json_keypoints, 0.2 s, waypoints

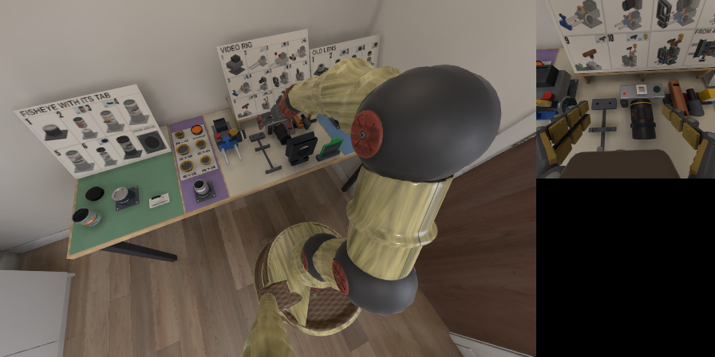R 618 -66 131, 58 3 -81, 5 -100 -1, 132. Base. Camera 37 169 713, 46 -16 -87, -33 -94 0
{"arm": {"points": [548.3, -70.1, 228.9, 613.9, 9.8, 131.6, 621.6, -141.7, 130.6]}, "base": [0.0, 0.0, 0.000]}

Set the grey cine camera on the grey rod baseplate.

{"arm": {"points": [560.0, -108.3, 216.3, 626.0, -29.8, 118.2, 632.6, -181.4, 118.7]}, "base": [-0.1, 0.0, 0.000]}
